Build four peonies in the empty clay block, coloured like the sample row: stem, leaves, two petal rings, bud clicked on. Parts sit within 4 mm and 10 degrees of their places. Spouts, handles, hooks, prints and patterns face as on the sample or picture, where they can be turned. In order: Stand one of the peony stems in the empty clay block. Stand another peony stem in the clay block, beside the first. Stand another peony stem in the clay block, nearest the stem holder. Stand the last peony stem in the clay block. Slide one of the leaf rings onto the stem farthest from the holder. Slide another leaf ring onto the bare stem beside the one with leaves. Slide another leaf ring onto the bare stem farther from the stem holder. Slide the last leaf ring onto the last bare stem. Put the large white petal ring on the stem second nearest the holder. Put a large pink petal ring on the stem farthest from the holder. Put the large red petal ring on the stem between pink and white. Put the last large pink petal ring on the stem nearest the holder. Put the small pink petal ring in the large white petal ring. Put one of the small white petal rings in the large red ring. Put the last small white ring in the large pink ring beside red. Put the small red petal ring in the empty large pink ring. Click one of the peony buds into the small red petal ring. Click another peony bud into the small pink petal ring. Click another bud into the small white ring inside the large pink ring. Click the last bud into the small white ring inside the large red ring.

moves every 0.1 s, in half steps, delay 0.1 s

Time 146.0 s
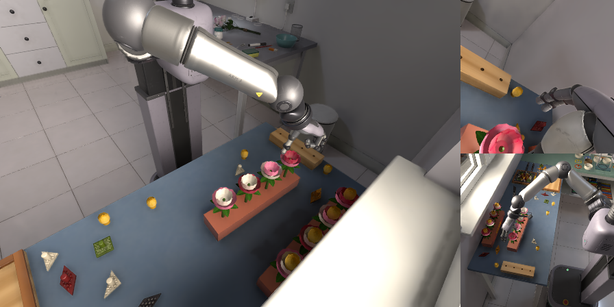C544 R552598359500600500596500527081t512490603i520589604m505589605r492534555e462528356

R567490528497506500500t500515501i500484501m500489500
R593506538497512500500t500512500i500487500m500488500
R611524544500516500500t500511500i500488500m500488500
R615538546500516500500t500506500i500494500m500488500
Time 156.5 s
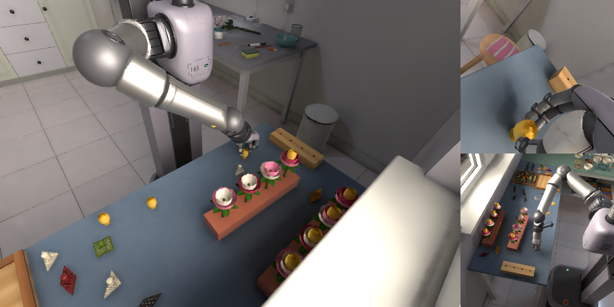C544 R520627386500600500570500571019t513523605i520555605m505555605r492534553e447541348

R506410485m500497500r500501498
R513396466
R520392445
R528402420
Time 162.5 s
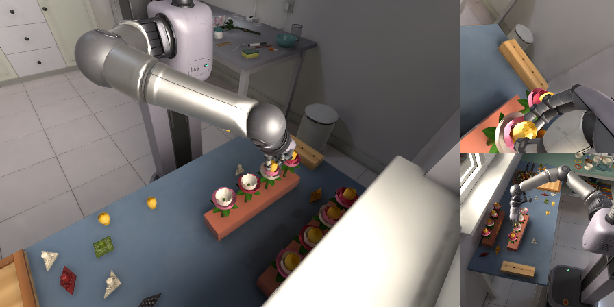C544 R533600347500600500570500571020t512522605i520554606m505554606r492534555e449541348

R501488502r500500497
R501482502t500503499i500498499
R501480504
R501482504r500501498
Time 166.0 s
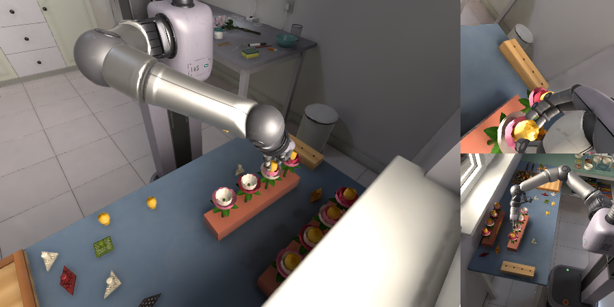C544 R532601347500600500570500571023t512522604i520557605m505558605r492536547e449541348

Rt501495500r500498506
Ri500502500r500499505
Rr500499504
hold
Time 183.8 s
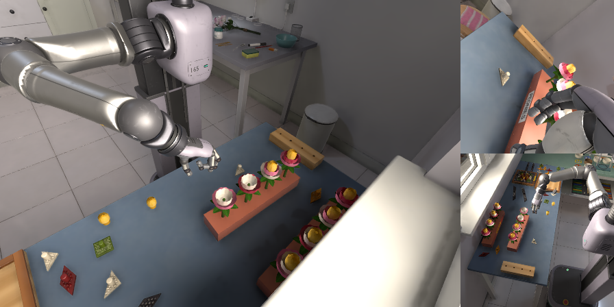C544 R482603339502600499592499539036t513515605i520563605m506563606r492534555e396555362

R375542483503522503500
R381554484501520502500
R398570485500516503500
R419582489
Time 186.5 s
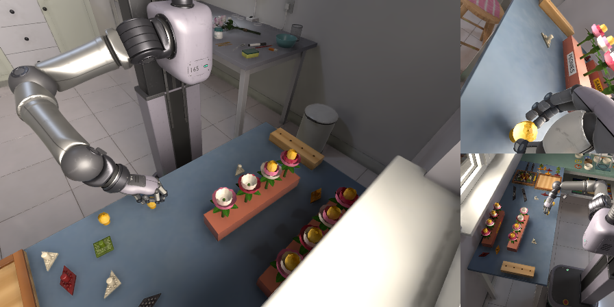C544 R455629335500600500596500526022t513521604i520556605m506556605r492534555e383574379

R501496502t500499500i500495500m499500500
R503480500i500497500
R504460499t501505499i500499499m500498499
R516432497r500500498
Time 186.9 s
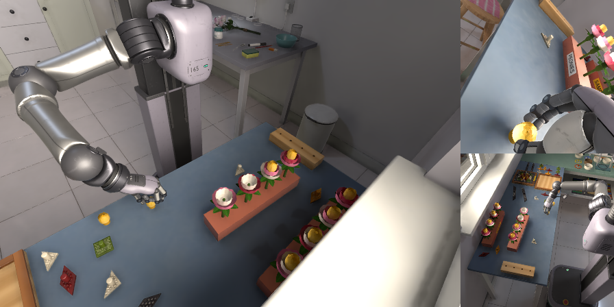C544 R455627335500600500597500526021t512520604i520552606m505555605r492534555e383574380

R529412494t501506499
R546408490500506500500r500500497
R561416486500512500500i499498500
R570430484500526500500
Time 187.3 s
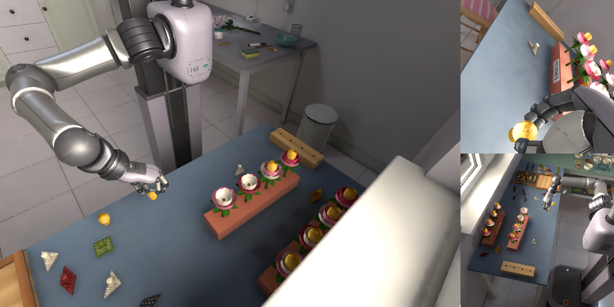C544 R460613334500600500597500524019t513522604i520553605m506554605r492534553e385569375

R574442483500536500500r500501499
R583448481500544500500
R594450480502548499500
R602454476502548499500
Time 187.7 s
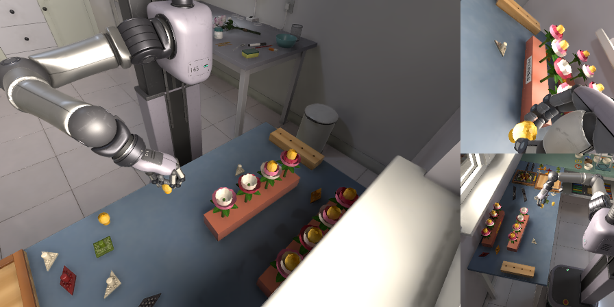C544 R471604331500600500600500507019t513522604i520553605m506554605r492535551e389564370

R602460476499548498500
R589468479499548498500
R577474484499546498500
R574480486500536500500
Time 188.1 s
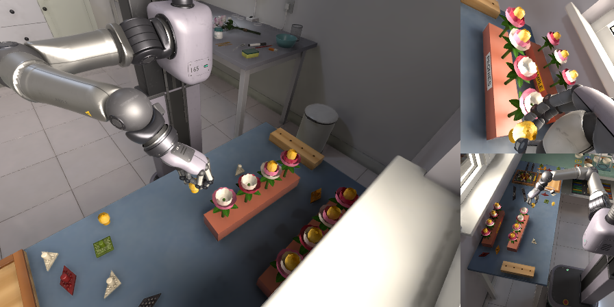C544 R488597327500600500598500479019t513522604i520553606m506554605r492535551e398552361

R574486486500522500500
R562502488
R542518491499504498500
R520518496
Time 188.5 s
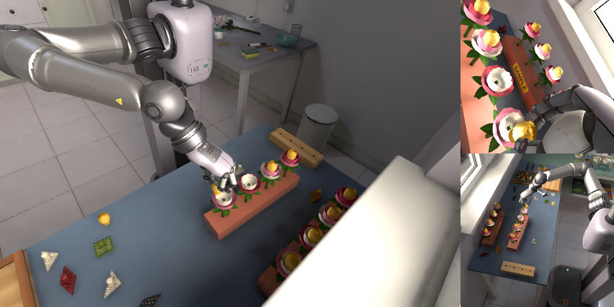C544 R502595324499600500593501463019t513522604i520553606m506554605r492535551e410543355

hold
R501502502
hold
hold
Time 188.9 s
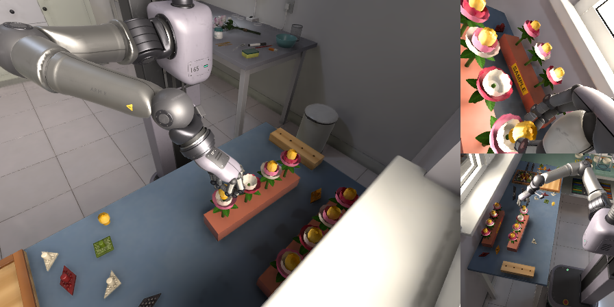C544 R503597324500600500593500462019t513522604i520553606m506554605r492535551e411543354

hold
hold
R500498503
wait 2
R501504502t500507499i500496499m499496499r500500499
R501510502t500509498i500495498m499495498r500500498
R501514502t500510498
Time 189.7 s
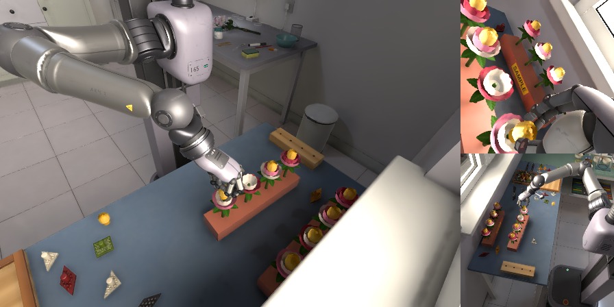C544 R503598324500600500593500462018t512523604i520553605m505553605r492535550e411543354

R501516502i499495499m500495498r500500498
R501518502r500501498
R501520502
R501518502
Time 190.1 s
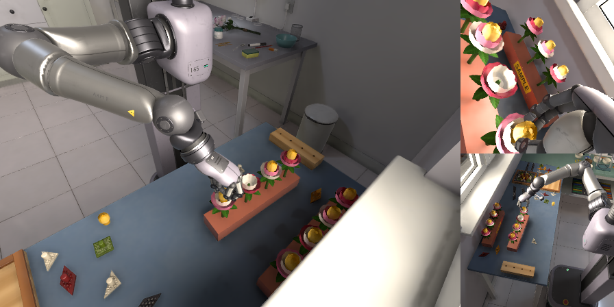C544 R503601324500600500593499462018t512523604i520552605m505553605r492536548e411543354

R501518502
hold
hold
R500508500
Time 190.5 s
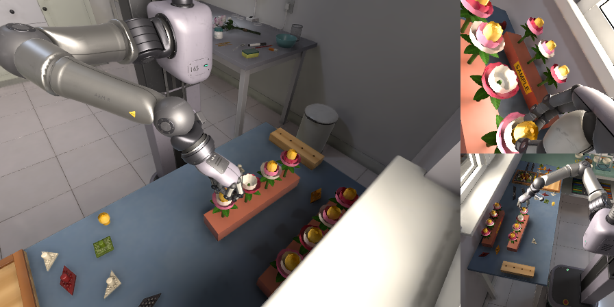C544 R503601324501600499593499462017t512523604i520552605m505553604r492536548e412543354

R500500500
R500492500
R500488500
R500488503
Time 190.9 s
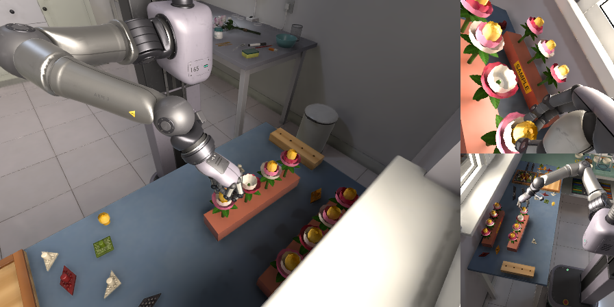C544 R503600324500600500593500462018t512523604i520552606m505553605r492536548e411543354

hold
hold
R501498502
hold
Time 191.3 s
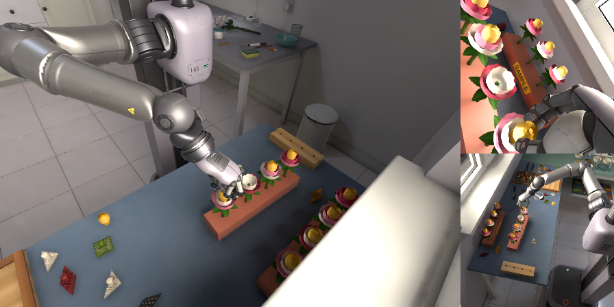C544 R503599324500600500593500462018t512523604i520552606m505553605r492536548e411543354

hold
Rt502510498r499501499
R501500502t501505499i500498499m500498499r500500499
R501506502t499500500i500499500m500499500r500499500
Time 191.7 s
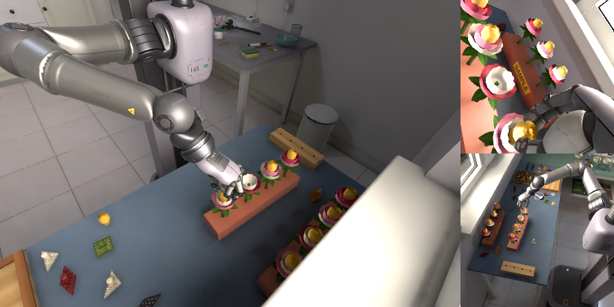C544 R503599324500600500593500462018t512523604i520552606m505553605r491536547e411543354

Rt499498500i500502500m500502500r501499501
R501506502t500497500i500503500m500503500r500500501
R501500502t500497500i500504500m500504500
Rt500497500i500504500m500504500
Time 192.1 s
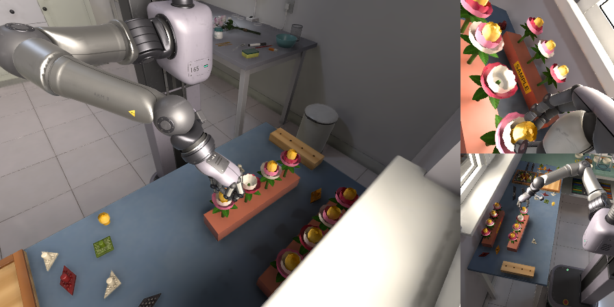C544 R503600324500600500593500462023t512520605i520555606m505555605r492535548e412543354

R500488503t500499500i500505500m500503500r500499503
R498474501t501500500m500502500r500499504
R498468501r500499505
Ri499500500m500501500r500499504
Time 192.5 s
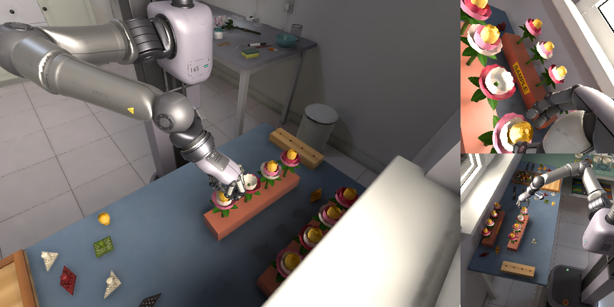C544 R503598324500600500593500462029t512518605i520560606m505559605r492535551e411543354

Rr500499503
hold
R501498502r500500501
Rr500500501
Rt500505500i500495500m500496500
Ri500494500
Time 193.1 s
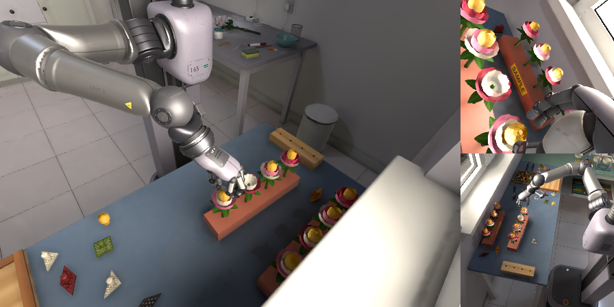C544 R503596324500600500593500462028t513519605i520559606m505559605r492534555e411542355

Rt500505500i500494500m500496500
Rt500505500i500494500m500495500
Rt500504500i500494500
Rt500504500i500494500m500495500
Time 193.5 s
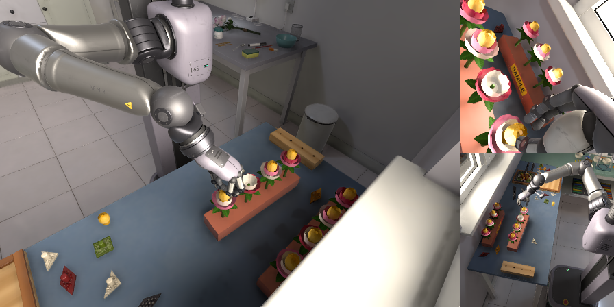C544 R503596324500600500593500462014t513526605i520551606m505553605r492534555e411542355

Rt500505500i500494500m500495500
Rt500505500i500494500m500495500
Rt500505500i500494499m500495500
Rt500505500m500495500
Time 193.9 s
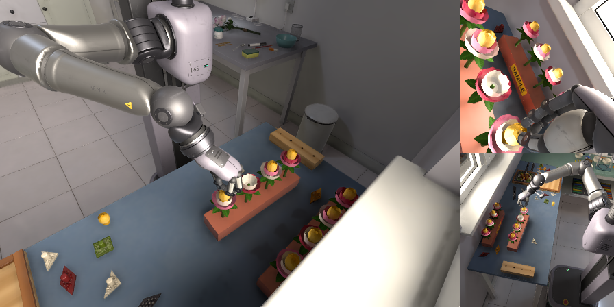C544 R503596324500600500593500462002t513531605i520544606m505547605r492534555e411542355

Rt500505500m500495500
Rt500502500m500499500
Rt500506498i499497499m500498499r500500499
Rt501510496i499495498m500496498r500500497
Rt501510496
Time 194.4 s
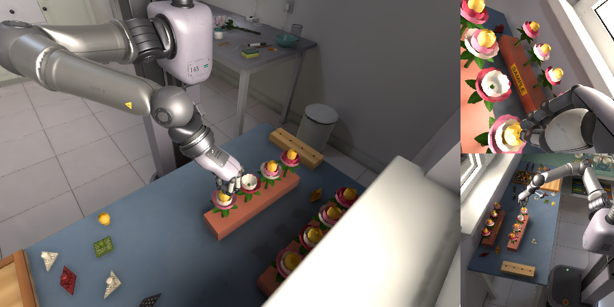C544 R503596324500600500593500462000t513536604i520542605m505543605r492534554e411542355

Rt500503499i500498500m500499500
Rr500500498
hold
Ri499497499r500501498
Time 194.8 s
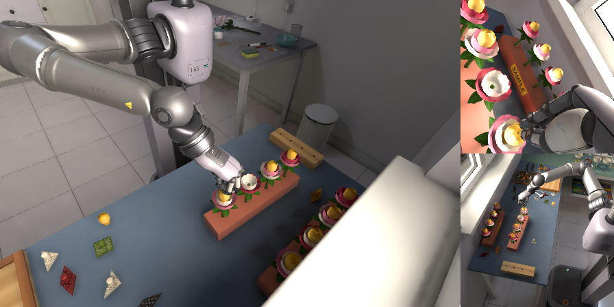C544 R503596324500600500593500462000t512536604i520542606m505543605r492534552e411542355

R501504502m500498499
R501508502i499498499
R501514502t501504499
R501518502
R500522503t501505498i499497499r500500501
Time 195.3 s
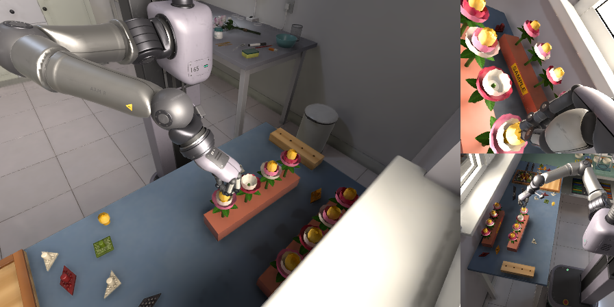C544 R503597323500600500593500462000t512535604i520541605m506543605r492535550e411542354

R500526503t501509497i498495498m499496498r500500499
R498528501r500501498
hold
Rr500501498
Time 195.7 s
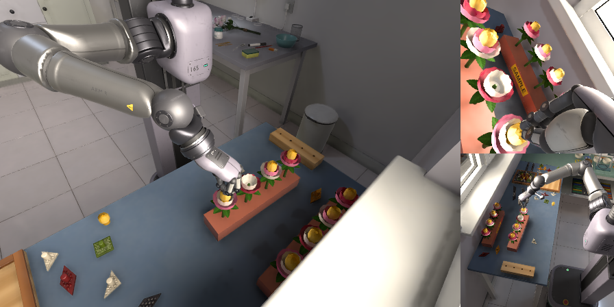C544 R503598324501600499593498462000t512537604i520542605m505542605r492535550e411542354

R499524498
R499518498
R499508498
R499500498
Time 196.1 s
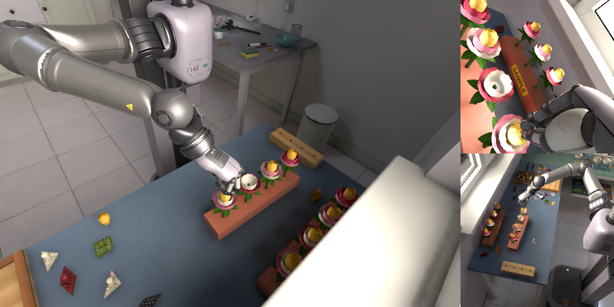C544 R503598324501600499593498462000t512537604i519542605m505542605r492536548e411542354

R500494497
R500492500r500501499
hold
R503494503500500500500i499495498
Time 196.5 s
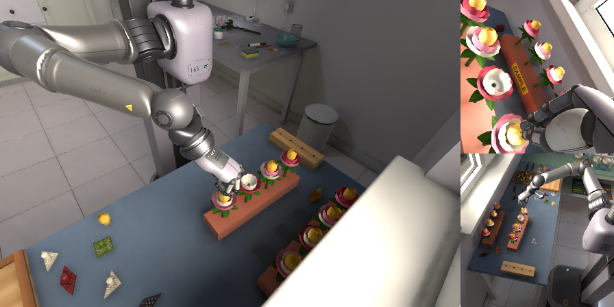C544 R503597323500600500593500462000t512537604i519542605m505542605r492536547e411542355

hold
hold
R501500502
hold
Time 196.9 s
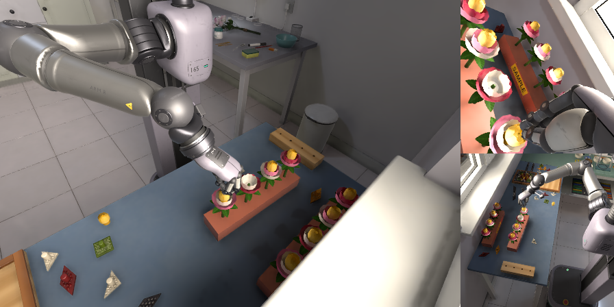C544 R503597324500600500593500462000t512537604i520541605m505542605r492537547e411542354

hold
hold
Rt501501499i500501500m500502500r500499502
Rt501489500i501511501m500512500r500499504
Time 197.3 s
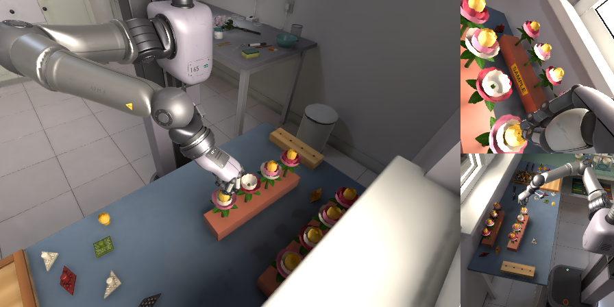C544 R503597324500600500593500462000t512537604i520541605m505542605r492537547e411542354

Rt500481500i500518500m500514500r500498507
Rt500482501i500514500m500516501r500499505
Ri499512500r500499504
Rr500499503
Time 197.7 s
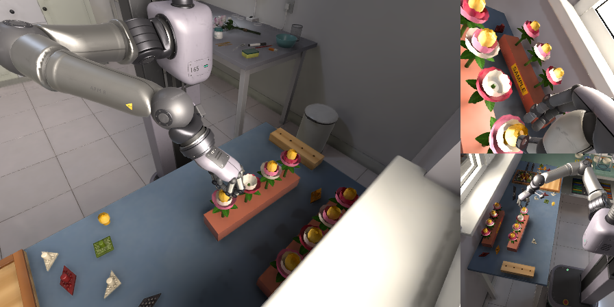C544 R503597324500600500593500462021t513522604i520556605m505556605r492535553e411542354

hold
hold
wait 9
R501500502
R500510503
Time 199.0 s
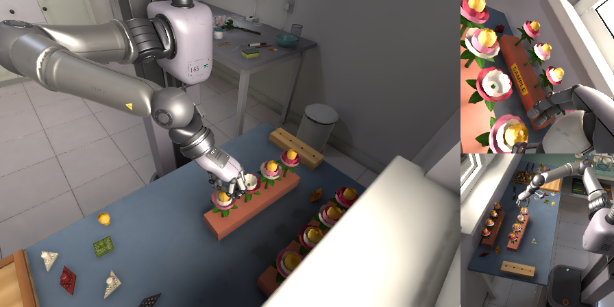C544 R503597324500600500593500462032t512517605i519562606m505561606r492534556e411542354

R500520503
R500522503
R501518502
R501510502
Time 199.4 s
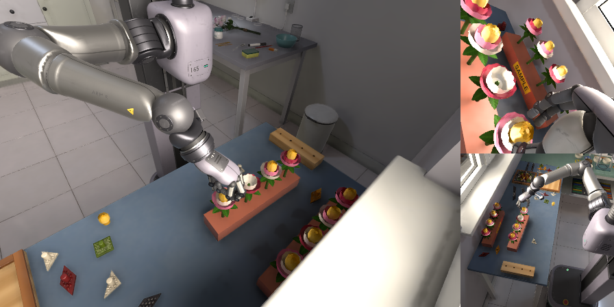C544 R503600324500600500593500462032t512517605i519562606m505561606r492534556e411542354

hold
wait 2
Rt500507500i500494500m500494500
hold
Ri500493500m500494500
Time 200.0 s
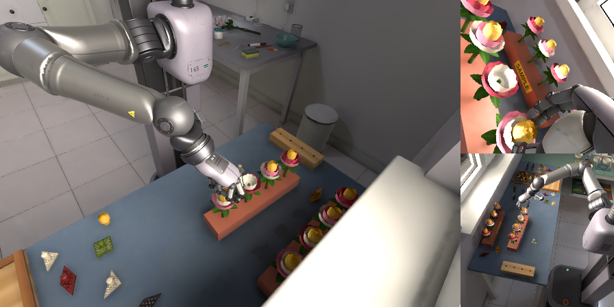C544 R503601324500600500593500462027t513520605i520559606m505559606r492534556e411543354

Rt500505500i500493500m500494500
Rt500500499i500495500m500494500
Rt500502499i500497499m500499499
Rt501508498i500497498m500498498r500500499
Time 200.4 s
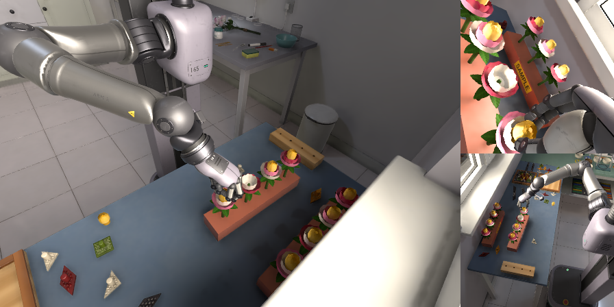C544 R503601324500600500593500462019t512522605i520554606m505553606r492534556e411543354

Rt501511497i500497498r500500497
Rt501510498
Ri499495499m500497499
Rr500500498
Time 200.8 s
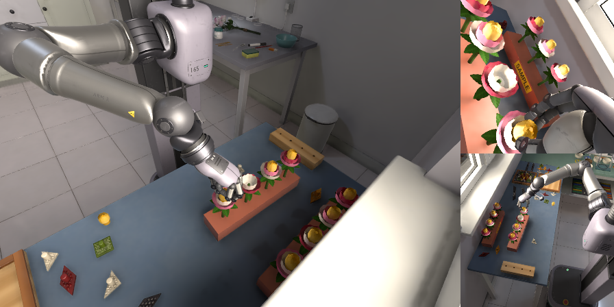C544 R503601324500600500593500462018t513524604i520554605m505554605r492534553e411543354

Rr500500498
R501496502
R501490502r500500498
R501488502
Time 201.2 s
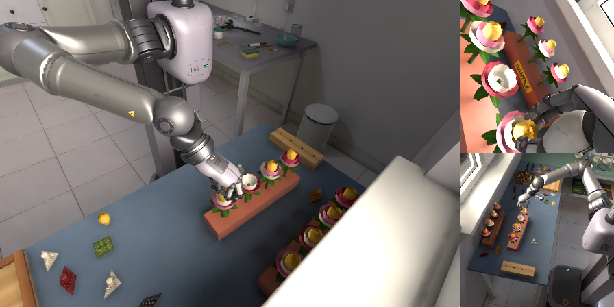C544 R503601324500600500593500462018t513524604i520554606m505554605r492534551e411542354

hold
Rr500501498
hold
hold
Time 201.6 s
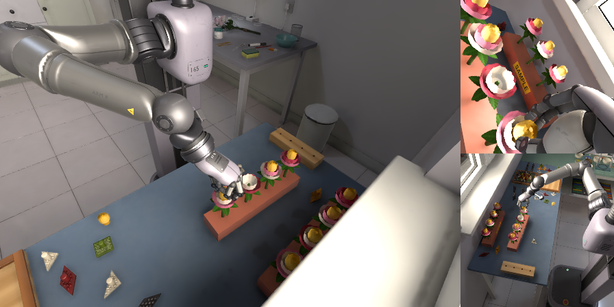C544 R503599324500600500593500462018t513524604i520554606m505554605r492534549e411542354

R501506502500516500500t500504499i500497499m500498499
R501510502500528500500t500499500i500499500m500499500r500499501e502502499
R500510503500526500500t500498500i500502500m500502500
R500504503t500498500i500503500m500503500
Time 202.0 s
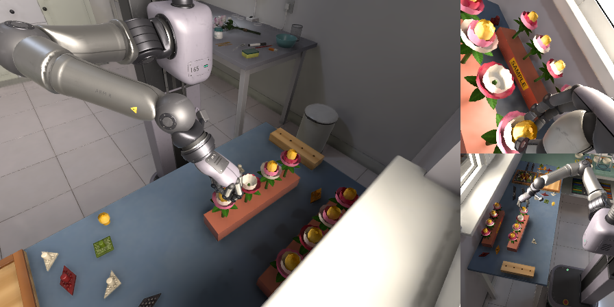C544 R503601324500600500589500454020t513522605i520554606m505554605r492534549e412542354

Rt500497500i500505500m500505500
R501494502t500493500i500509500m500508500r500500502
R501478502t500494500i500507500m500507500r500500504
R498460501r500500504
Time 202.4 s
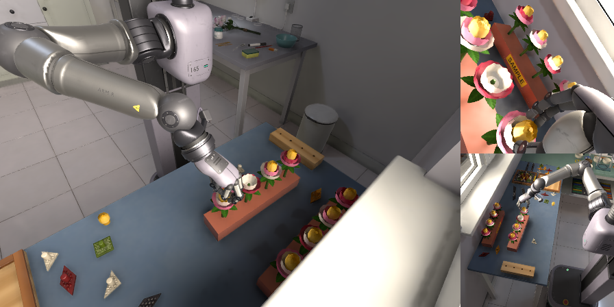C544 R503601324500600500587500450031t512518605i520561606m505560605r492534550e411542354

R480456501r500500504
R457464501500502500500
R440480502500510500500
R434494502500522500500
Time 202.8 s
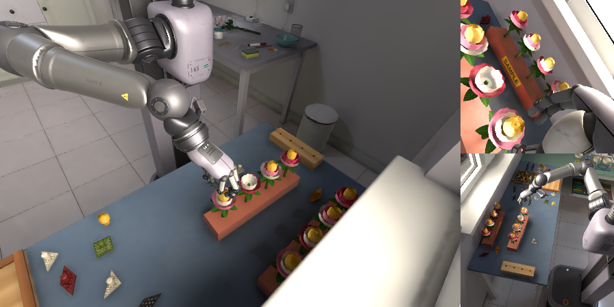C544 R497594323500600500586500449036t512515605i520564606m505564605r492534555e405544357

R442502501500532500500
R452506501500540500500
R454508501501544502500
R452510501501546502500
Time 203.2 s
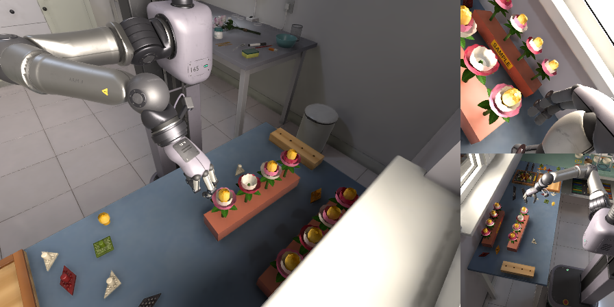C544 R487595323501600500573500432037t512515605i520564606m505564605r492534555e398551361

R442512501500546500500
R433514500498546501500
R426516501498546501500
R422518502501546502500
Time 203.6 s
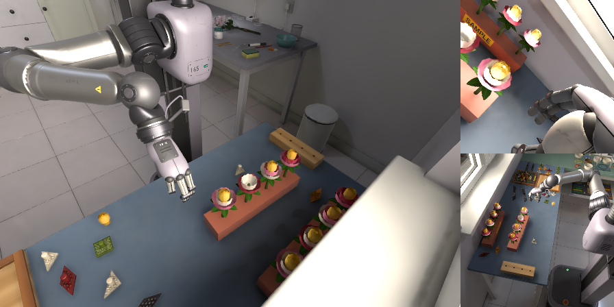C544 R478597323501600500554500416037t512515605i520564606m505564605r492534555e393557364

R420520500500548500500
R419520499500548500500
R418522500501546502500
R418520500501546502500
